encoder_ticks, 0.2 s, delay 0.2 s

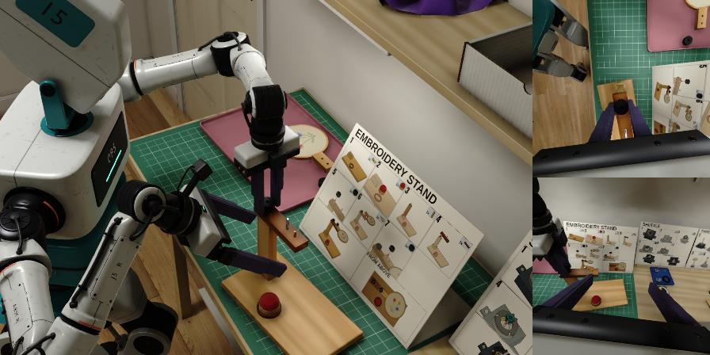R joints 84 64 -43 125 86 -82 -150, 482 -196 345, 66 38 -64, 50 -86 0, 128. L joints 104 15 -82 84 -77 102 -156, 459 34 224, 0 0 -100, 73 69 0, 31. Torso joints 313. Base. Camera 621 -1086 1275, -11 75 -65, 99 14 0
3000,2771,1554,3467,3023,1115,343,128,3232,2221,1110,3000,1168,3214,275,31,313,0,0,2048

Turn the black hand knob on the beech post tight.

3000,2771,1554,3467,3023,1115,342,128,3232,2220,1111,3000,1168,3215,262,42,313,0,0,2048
